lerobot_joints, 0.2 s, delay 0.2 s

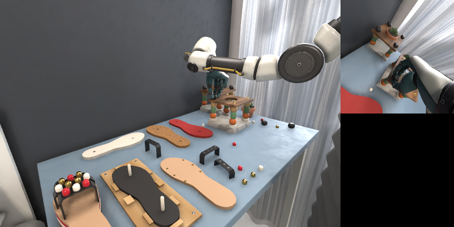R joints 37 2 60 -36 -101 95, 527 -350 147, 0 0 -100, -19 -98 0, 17, tips 14 31 124, 24 63 125, 6 63 124, -10 43 56, -22 41 51. Torso joints 439. Base. Camera 234 409 346, 55 -77 -33, -82 -57 -4
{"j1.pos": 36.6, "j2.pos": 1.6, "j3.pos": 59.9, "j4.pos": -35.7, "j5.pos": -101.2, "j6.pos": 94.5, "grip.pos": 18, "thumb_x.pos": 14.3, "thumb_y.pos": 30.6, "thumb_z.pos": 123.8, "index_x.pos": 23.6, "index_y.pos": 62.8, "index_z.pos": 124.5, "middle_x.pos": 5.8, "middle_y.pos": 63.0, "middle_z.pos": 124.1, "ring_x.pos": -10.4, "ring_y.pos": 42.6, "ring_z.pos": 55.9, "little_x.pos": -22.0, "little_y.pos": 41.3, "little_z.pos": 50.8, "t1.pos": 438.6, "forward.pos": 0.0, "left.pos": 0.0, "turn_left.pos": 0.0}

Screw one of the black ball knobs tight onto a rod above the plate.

{"j1.pos": 42.2, "j2.pos": 1.8, "j3.pos": 50.5, "j4.pos": -33.4, "j5.pos": -106.8, "j6.pos": 109.2, "grip.pos": 2, "thumb_x.pos": 16.6, "thumb_y.pos": 47.7, "thumb_z.pos": 118.8, "index_x.pos": 22.4, "index_y.pos": 55.1, "index_z.pos": 122.5, "middle_x.pos": 5.8, "middle_y.pos": 56.6, "middle_z.pos": 122.3, "ring_x.pos": -10.6, "ring_y.pos": 42.5, "ring_z.pos": 56.2, "little_x.pos": -21.5, "little_y.pos": 41.3, "little_z.pos": 50.7, "t1.pos": 438.6, "forward.pos": -0.1, "left.pos": 0.0, "turn_left.pos": 0.0}
